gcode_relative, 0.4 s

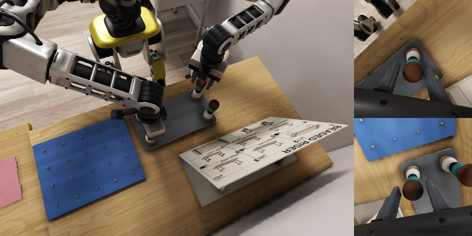R 467 -92 116, 0 0 -100, -100 7 0, 49. L 372 144 116, 0 0 -100, 79 61 0, 49. Base. Camera 682 -173 740, -32 26 -91, 42 90 11

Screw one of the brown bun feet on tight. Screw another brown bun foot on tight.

T1 G91 G1 X0.2 Y-0.2 Z0.5 A0.0 B-0.1 C50.0 S48.6
T2 G91 G1 X-1.0 Y0.0 Z0.0 A0.0 B0.0 C50.2 S48.6
